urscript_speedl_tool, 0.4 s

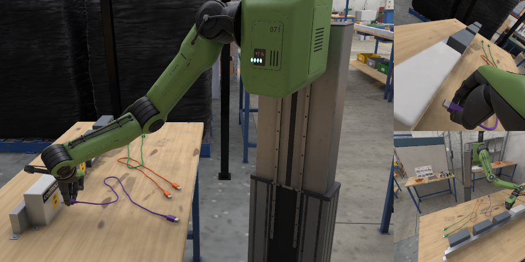R -409 595 1014, -9 100 5, 3 -5 100, 10, tips 16 32 124, 23 58 126, 8 57 125, -10 43 55. Base. Camera 645, -1 35 94, 100 2 0

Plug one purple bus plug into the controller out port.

speedl(in_tool([0.000, -0.003, 0.002, 0.01, 0.00, 0.00]), a=5)
rq_move(255)
set_thumb([0.000, 0.000, 0.000])
set_index([0.000, 0.000, 0.000])
set_middle([0.000, 0.000, 0.000])
set_ring([0.000, 0.000, 0.000])
set_base([0.000, 0.000, 0.000])
